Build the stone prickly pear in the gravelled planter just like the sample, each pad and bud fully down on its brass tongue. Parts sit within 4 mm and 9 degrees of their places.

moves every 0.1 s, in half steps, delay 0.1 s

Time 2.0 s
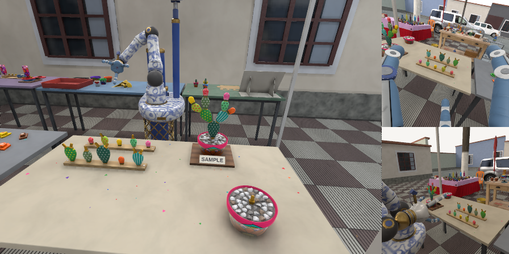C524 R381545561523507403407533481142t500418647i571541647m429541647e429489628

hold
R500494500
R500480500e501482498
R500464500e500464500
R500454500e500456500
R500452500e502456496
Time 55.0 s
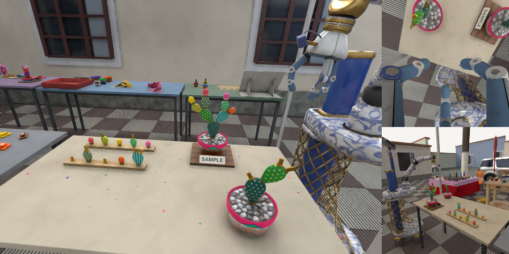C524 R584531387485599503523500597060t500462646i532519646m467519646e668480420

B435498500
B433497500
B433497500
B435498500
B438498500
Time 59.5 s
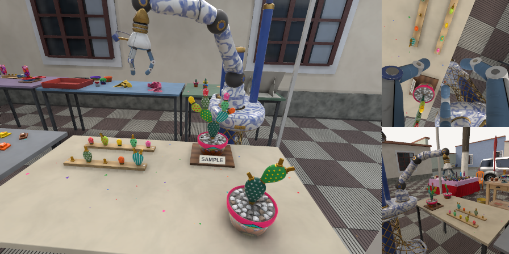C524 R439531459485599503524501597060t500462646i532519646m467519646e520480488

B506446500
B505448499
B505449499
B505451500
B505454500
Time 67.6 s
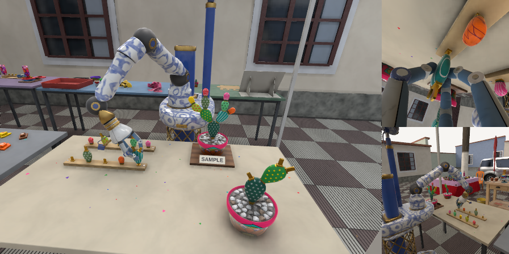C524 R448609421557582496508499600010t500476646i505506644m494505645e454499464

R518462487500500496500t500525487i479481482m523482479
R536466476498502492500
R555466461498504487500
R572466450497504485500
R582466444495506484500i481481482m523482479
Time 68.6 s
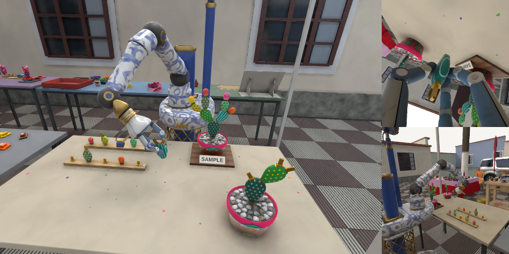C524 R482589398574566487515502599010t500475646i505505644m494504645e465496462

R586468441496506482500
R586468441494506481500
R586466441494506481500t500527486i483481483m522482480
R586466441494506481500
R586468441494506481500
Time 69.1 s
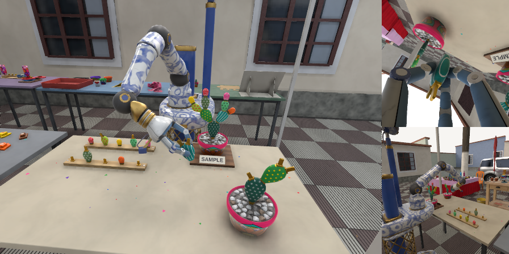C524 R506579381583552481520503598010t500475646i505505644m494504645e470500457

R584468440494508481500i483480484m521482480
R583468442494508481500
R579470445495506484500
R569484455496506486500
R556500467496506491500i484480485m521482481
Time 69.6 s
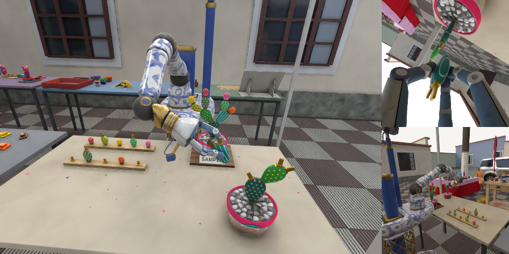C524 R529571366589537475525503597010t500475646i505504644m494504645e476507452

R539512478
R524520488499502497500
R512514495
hold
Rt500528485i485480485m520482481
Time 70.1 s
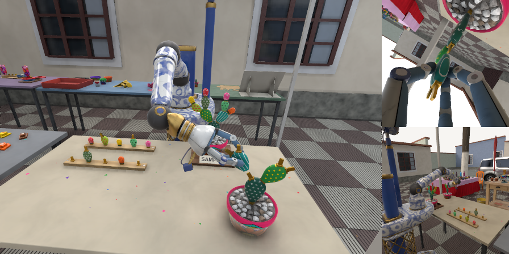C524 R537574361590534473528503596010t500475646i505504645m494504645e479512449

hold
R500500500
R502502501504502502500
R503504504505502503500i486479486m519482482
R504504502
R503504499502500501500
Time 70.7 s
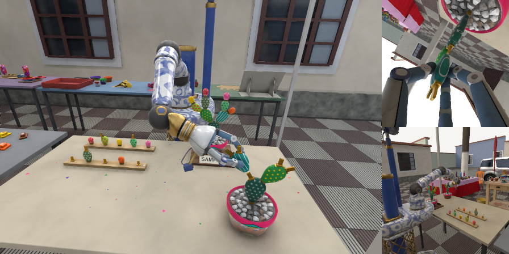C524 R537574362589536473529501596010t500475646i505504645m494504645e479511449

R503506499
R504506500
R504508500499500497500i487479486m518481482
R502510501497500496500
hold
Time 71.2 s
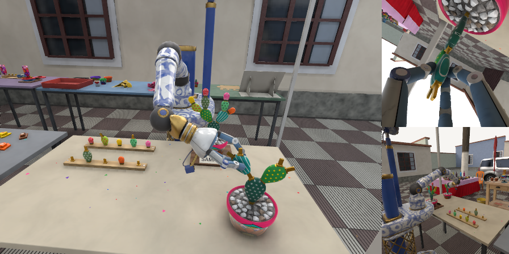C524 R538576362590535473529500596010t500475646i505504645m494503645e479513449

hold
Rt500528484i488479486
hold
R500500500
R503504499
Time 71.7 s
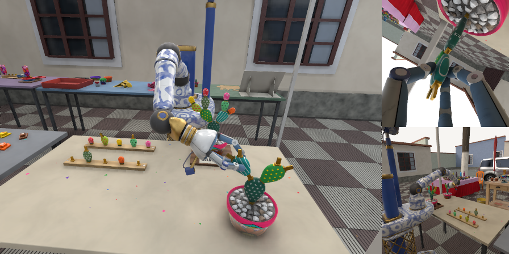C524 R538577362590534473529501596010t500474646i506504645m494503645e479513449

R506508497i489480487m517482483
R508510498
R507510499
R505508498
R505508498
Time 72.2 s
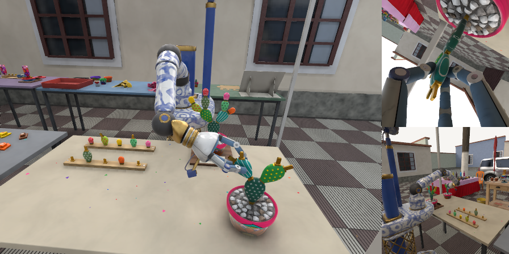C524 R540579361590534473529501596010t500474646i505504644m494503645e480515448

hold
Rt500529484i490480488m517481483
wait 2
R500502500t500516494i493492495m510491493
Rt500501500i499500500m501500500
Rt500499500i501500500m499500500
Rt500498500i502500500m499500500
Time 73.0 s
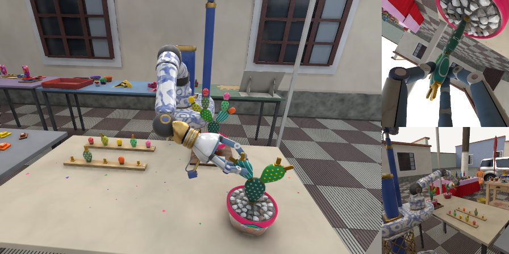C524 R540579361590534473529501596013t500473646i506505645m493504646e480516448

Rt500499499m499500499
Rt500498499i503501499m498501499
Rt500491500i514507501m487507500
Rt500484500i525513501m477513501
Rt500486501i523512502m478513502
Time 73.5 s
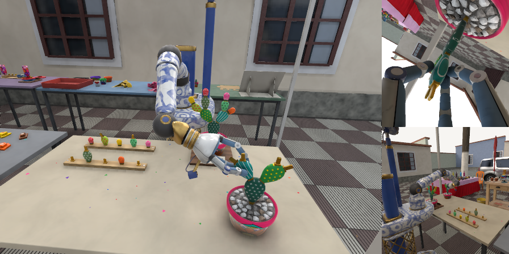C524 R540580361590534473529501596029t500465646i514508645m486508645e480516448

Rt500493500
R496498503t500500501
R478492507t500503500
R459484512t500504500
R448486520t500504500
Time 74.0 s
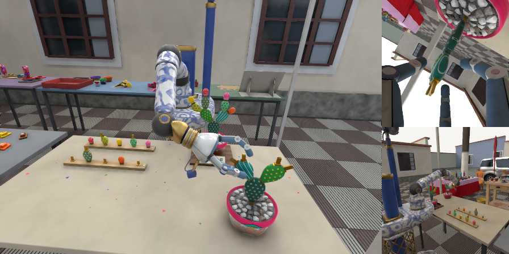C524 R537579362590534473529501596063t500457647i533519646m467519647e478513449

R446492528502498501500t500504500
R435502540503498504500
R424510553502496505500
R416510560502496508500
R415510561502494508500
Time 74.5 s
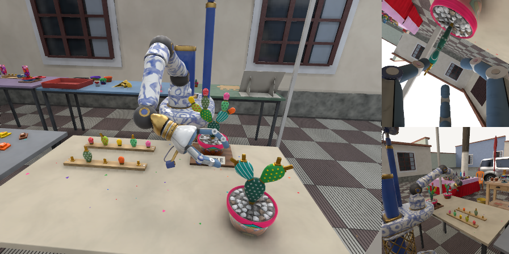C524 R519579373589537474527501596060t500462647i533519647m467519647e469505455

R412510562502494508500
R412510564502494508500
R411506566502494508500
R412506564502494508500e476480524
R412506564502494508500
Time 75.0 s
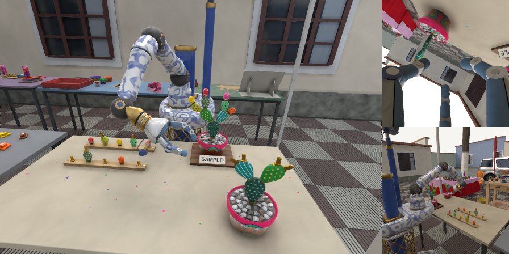C524 R495581390587544478524502597060t500462647i533519647m467519647e460498462

R412508564502494508500
R412508564502494508500
R412506564502494508500
R412506564502496508500
R412506564502496508500
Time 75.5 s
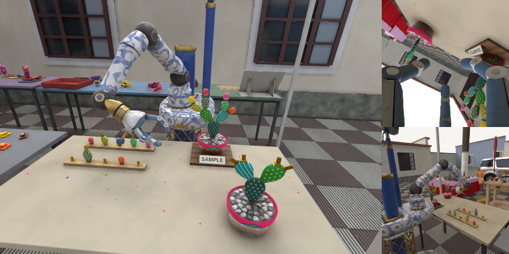C524 R471583408584551482520502598060t500462647i533519647m467519647e452495468

R410506563502494508500
R410506563502494508500
R412508564502494508500
R413508565502494508500
R412508562502494508500
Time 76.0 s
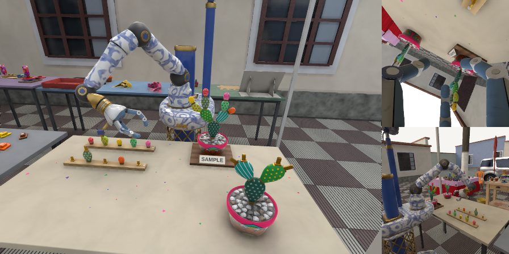C524 R447585426581557486516502599060t500462647i533519647m467519647e443496474

R412508562502496508500
R414512563502496508500
R414516563502496508500
R414522563502496508500
R415526561502494508500
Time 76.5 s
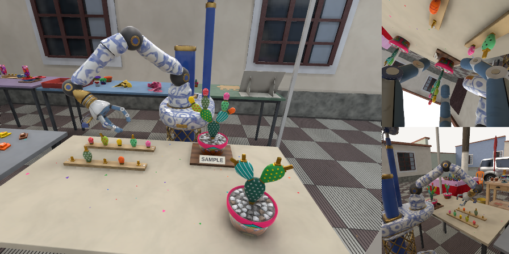C524 R422589443577563489512502599060t500462647i533519647m467519647e432501479

R418530560502494508500
R422534558502496508500
R430536551502498508500
R441534543502498505500
R458526532502498505500
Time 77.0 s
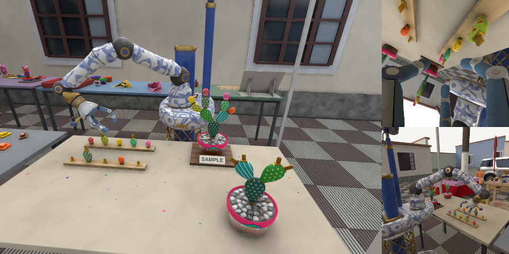C524 R401598459573568493509500600060t500462647i533519647m467519647e421513483

R472518519
R486510509501498503500
hold
hold
hold
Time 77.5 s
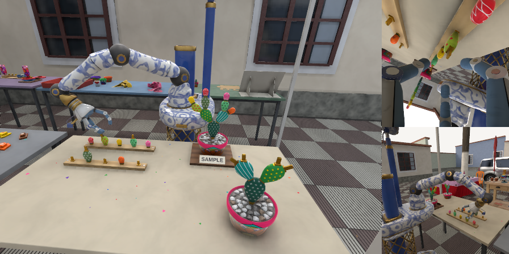C524 R395601462571570495507500600060t500462647i533519647m467519647e419516484

hold
R498520499499500497500t500503500i498499500m503499500
R498540499499502497500t500505500i496498500m505497500
R497548496499502497500t500505500i496498500
R497546496t500505500i496498500m505497500
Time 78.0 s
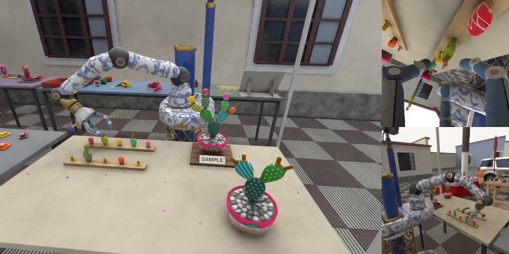C524 R395608462573568494508500600052t500466647i530517646m471517647e416522484

R499540497t500505500i496498500m505497500
R501532498t500505500i496498500m505497500
R502520501t500505500i496498500m505497500
Rt500505500i496498500m505497500
R500500500t500505500i496498500m505497500
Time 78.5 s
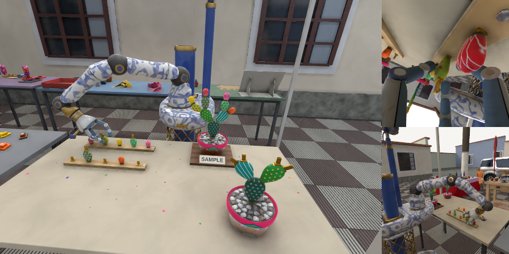C524 R395616462573568494508501600037t500474647i525514646m478513647e415527484

Rt500505500i496498500m505497500
Rt500500499i496498500m505497500
Rt500499500i496498500m505497500
Ri496498500m505497500
Ri496497500m505497500
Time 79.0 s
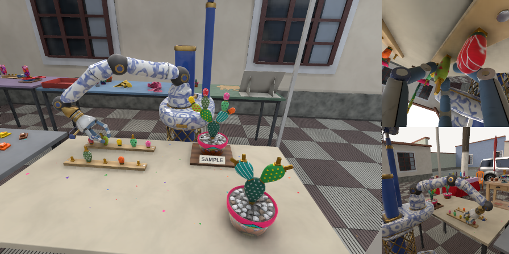C524 R395615462573568494508501600027t500474647i519511647m485508647e415527484

Ri496497500m505497500
Ri496497500m505497500
Ri496498500
Ri496498500m501500499
Ri495498500m500500499
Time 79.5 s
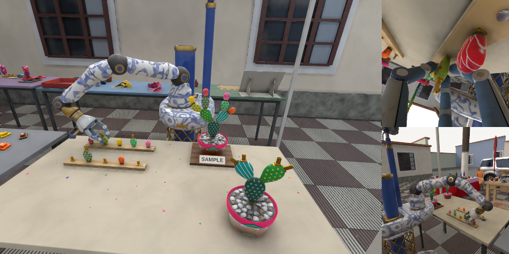C524 R395615462573568494508501600020t500474647i514508647m490506648e415527484

Ri498499500
Rt500511496i489493494m514491493
Rt500521491i479487485m525485483
Rt500527486i472483477m530481475
Rm525482477
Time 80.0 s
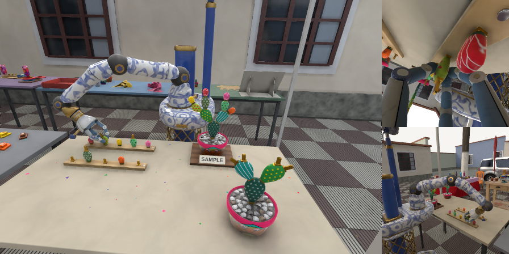C524 R395616462573568494508500600010t500476646i506506644m495505645e415527484

Rt500527486m525481478
hold
R497496501
R497482501
R497468501
R497458501
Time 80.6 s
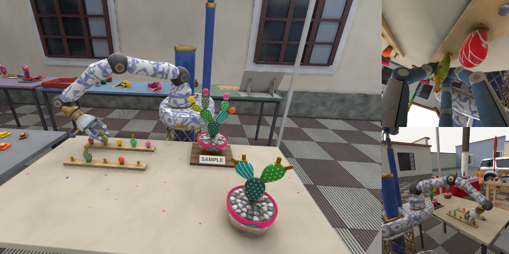C524 R395612462573568494508500600010t500477646i506506644m495505645e416525484

R500456504t500524488i480485483m521481481
R503456515499502502500t500519491i485488488m515484487
R506456531500502504500
R507446551502502508500t500522489i482487485m518482484
R506438565503504515500t500525487i479485482m521481481
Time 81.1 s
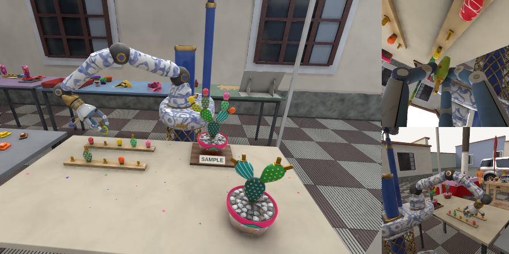C524 R396600469570571493510501600010t500476646i506506644m495505645e420511486

R500442559503506524500t500527486i477484480m523480478
R491450547505506532500
R484458534508506536500m523479478
R483466527508506536500
R483470523506508535500
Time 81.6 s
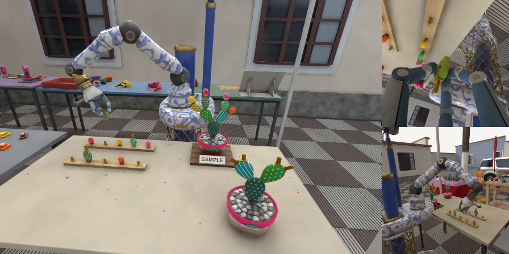C524 R393588481545589493516500599010t500476646i505506644m495505645e434489491

R484474517506508535500
R491484509504504522500
R496494503
Rt501525488i480486483m519480482
Rt501520491i485489489m513483488
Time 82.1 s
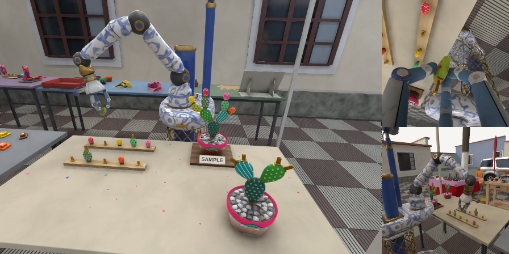C524 R390585483530595494520500598010t500476646i505506644m495505645e441483493

hold
Rt501521490
Rt501521490i485489488m514482487 B500501500
B500503500
B499506500
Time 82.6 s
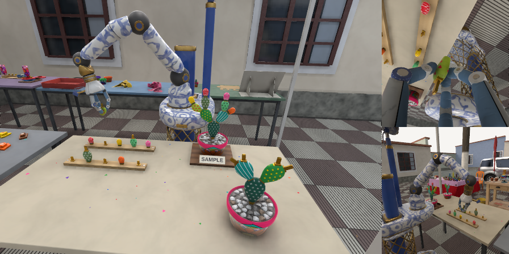C524 R390585483530595494520500598010t500476647i505506644m494504646e442483493

B499510500
B498513500
B498516500
R500500500t501521490m513482488 B498520500
B498523500
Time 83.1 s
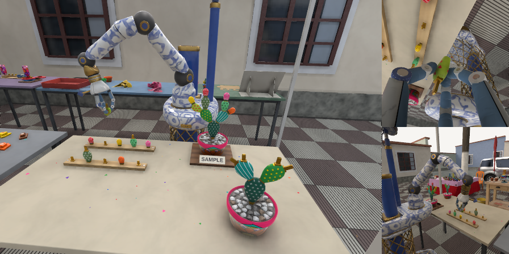C524 R398585483530595494520500598010t500476647i505506644m494504646e449483493

B497526500
B497529500
B496532499
B496534499
B496537500
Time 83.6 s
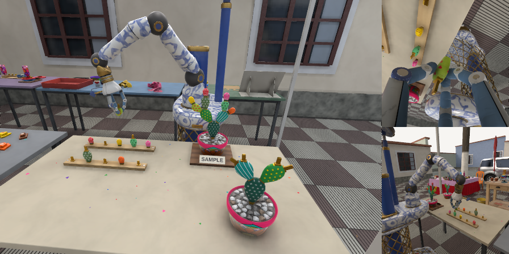C524 R415585483530595494520500598010t500476647i504506643m494504646e466483493

B496540500
Rt501522489m513481487 B495542500
B495544500
B495546500
B495548499
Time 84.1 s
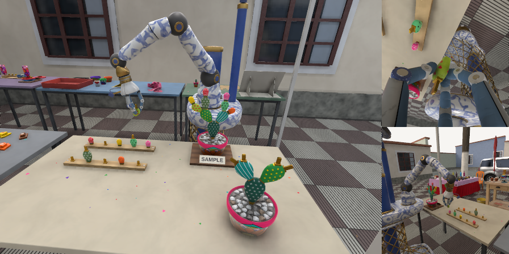C524 R438585483530595494520500598010t500475647i503506643m493504646e490483493

B494550499
B494552500
B494553500
B494554500
B494556500
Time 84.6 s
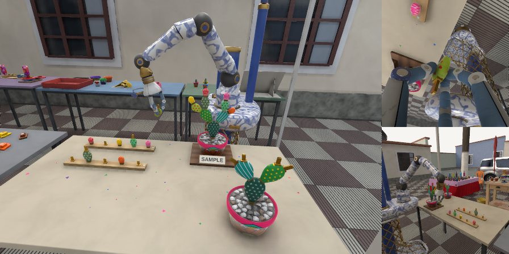C524 R467585484530595494520500598010t500475647i503506642m493503646e519483493

B494557500
B493557499
B493557499
B493557500
B494558500
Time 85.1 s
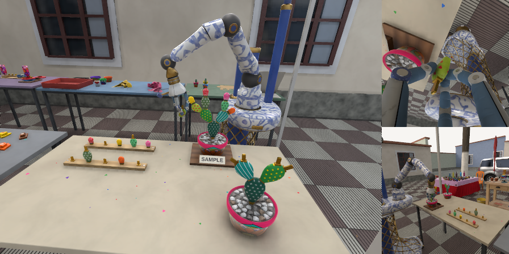C524 R499585484530595494520500598010t500475647i503506642m493503646e550483493

Rt501523489i488489490m514483488 B494558500
B494558499
B493557499
B493556500
B494555500
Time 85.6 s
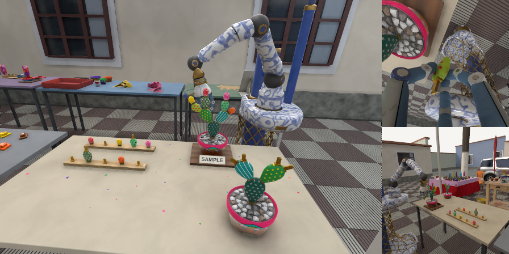C524 R531585484530595494520500598010t500475647i502506642m492503647e582483494

B494554500
B494553500
B494552500
B495550499
B495548499
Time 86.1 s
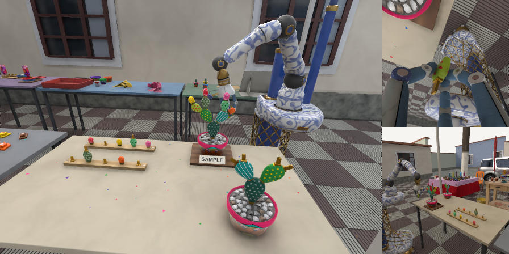C524 R560585484530595494520500598010t500475647i502506642m492503647e611483493

B495546500
B495544500
B495542500
B495540500
B496537500
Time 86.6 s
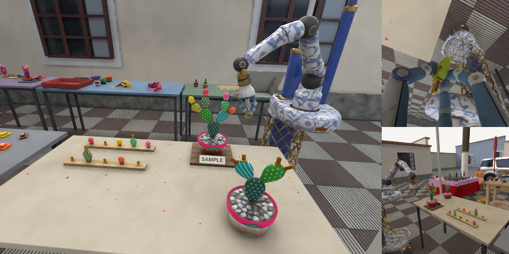C524 R584585484530595494520500598010t500475647i502506642m492503647e636483493

B496534499
B496532499
B497529500
B497526500
B498522500
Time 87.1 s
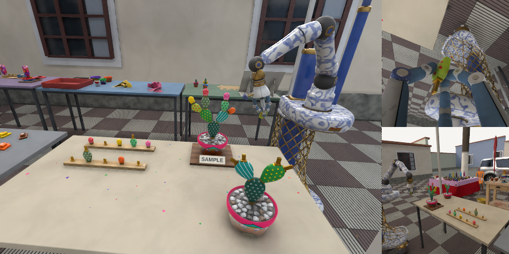C524 R602585484530595494521500598010t500475647i502506642m492503647e653483494

B498519500
B498516500
B498513500
B499510500
B499507500
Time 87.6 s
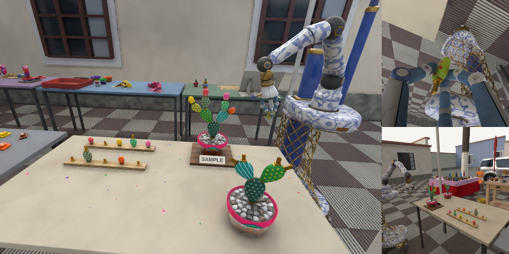C524 R610585484530595494521500598010t500475647i502506642m492503647e661483494

hold
B502501500
B506500500
B512500500
B517500500
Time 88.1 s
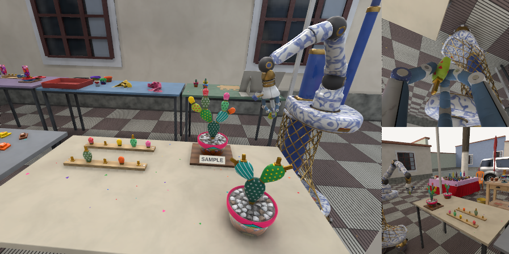C524 R610585482530595494521500598010t500475647i502506642m492503647e662483491

B522501500
B527501500
B531501500
B535501500
B538501500
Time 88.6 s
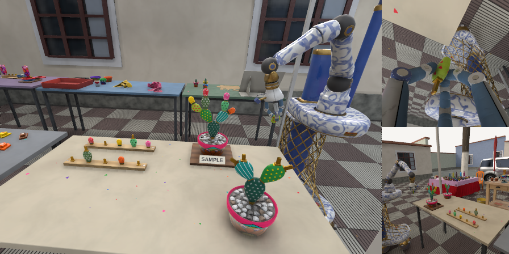C524 R609585466530595494521500598010t500475647i502506642m492503647e660483476

B541501499
B544501499
B546501500
B547502500
B547502500
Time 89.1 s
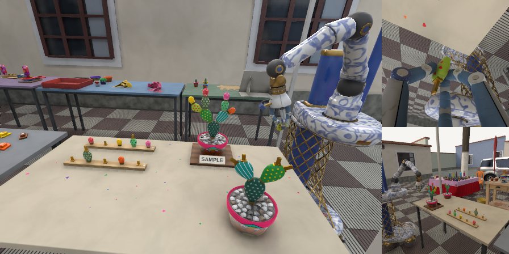C524 R607585442530595494521500598010t500475647i502506642m492503647e658483451

B546501500
B546501500
B545501500
B543501500
Rt501523488m513483488 B540501499
